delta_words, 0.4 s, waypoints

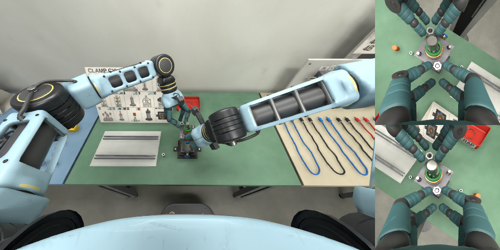R 34 429 246, -24 90 37, 84 0 54, 16, tips 19 -17 130, 19 15 131, -19 10 128, -19 -9 128. L -33 430 325, 24 89 -38, -84 0 -54, 18, tips 19 16 131, 19 -17 130, -19 -11 128, -19 11 128. Base. Head 0 54. Camera 620, 0 81 58, 100 0 0

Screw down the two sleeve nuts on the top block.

R right 8 up 2 away 12 ccw 44 tipleft 1 close 5t500503501i500498500m500503503r500496503 L left 10 up 1 near 12 ccw 45 close 4t499499501i500502501m500497503r500503503 B500500500
